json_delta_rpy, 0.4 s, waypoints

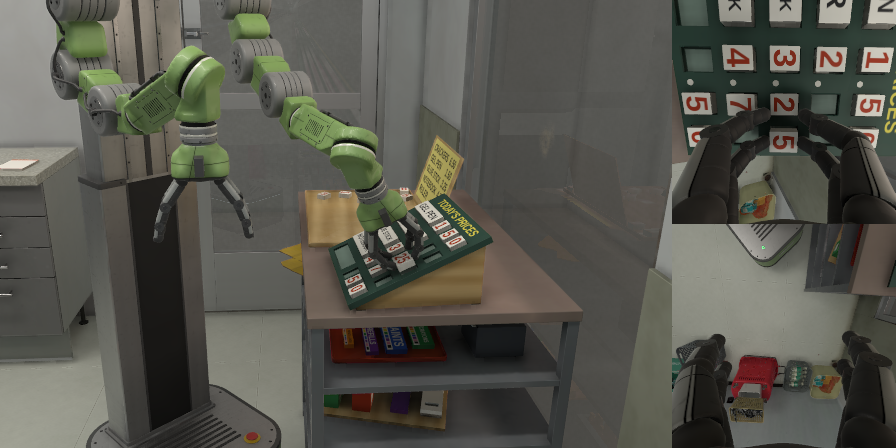R 494 -230 210, 0 0 -100, 61 80 0, 126, tips 18 -74 147, 18 74 147, -18 74 147, -18 -74 147. L 630 139 100, 12 45 -89, 58 70 43, 30, tips 18 23 147, 18 -23 147, -18 -24 147, -18 23 147. Base. Camera 1356 -819 565, -65 69 -32, 73 69 1

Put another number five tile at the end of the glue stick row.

{"right": {"position": {"x": -0.3, "y": -0.1, "z": 0.1}}, "left": {"position": {"x": 1.7, "y": 2.7, "z": -3.8}, "rotation": {"roll": 0.7, "pitch": 0.0, "yaw": 0.2}, "thumb": {"thumb_x": 0.0, "thumb_y": -0.4, "thumb_z": -0.4}, "index": {"index_x": 0.0, "index_y": -0.3, "index_z": 0.1}, "middle": {"middle_x": 0.0, "middle_y": 7.9, "middle_z": -2.0}, "ring": {"ring_x": 0.0, "ring_y": -6.1, "ring_z": -2.4}}, "base": {"forward": 0.0, "left": 0.1, "turn_left": 0.0}}
